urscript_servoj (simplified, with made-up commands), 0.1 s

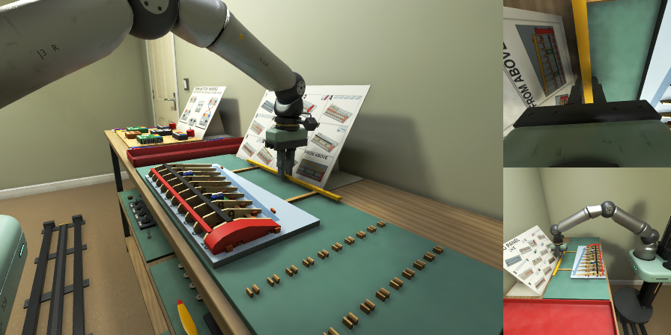R joints -3 54 5 61 -4 65 98, 709 60 33, 0 0 -100, -100 1 0, 17. Torso joints 488. Camera 265 -420 250, 54 78 -30, 82 -57 1
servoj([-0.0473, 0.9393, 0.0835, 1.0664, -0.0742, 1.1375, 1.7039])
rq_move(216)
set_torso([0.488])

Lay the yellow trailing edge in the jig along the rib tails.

servoj([-0.0476, 0.9210, 0.0834, 1.0530, -0.0721, 1.1687, 1.7024])
rq_move(255)
